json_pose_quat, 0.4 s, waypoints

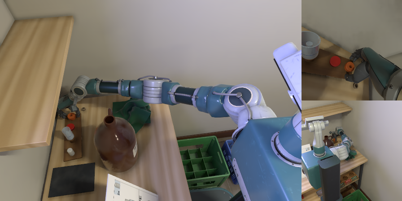R 711 -455 798, 1 1 -100, 100 -9 1, 54, tips 15 13 124, 23 81 126, 6 82 125, -10 40 66, -21 39 60. Base. Camera 353 155 1620, -4 -63 -78, -100 9 -1
{"arm": {"position": [0.711, -0.455, 0.798], "rotation": [0.000, 0.739, 0.674, 0.005], "gripper": 0.054, "thumb": [0.015, 0.013, 0.124], "index": [0.023, 0.081, 0.126], "middle": [0.006, 0.082, 0.125], "ring": [-0.010, 0.040, 0.066], "little": [-0.021, 0.039, 0.060]}, "base": [0.000, 0.000, 0.000]}

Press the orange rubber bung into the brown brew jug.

{"arm": {"position": [0.711, -0.454, 0.798], "rotation": [0.000, 0.738, 0.675, 0.004], "gripper": 0.040, "thumb": [0.015, 0.020, 0.124], "index": [0.023, 0.072, 0.126], "middle": [0.006, 0.073, 0.125], "little": [-0.021, 0.039, 0.059]}, "base": [0.000, 0.000, 0.001]}
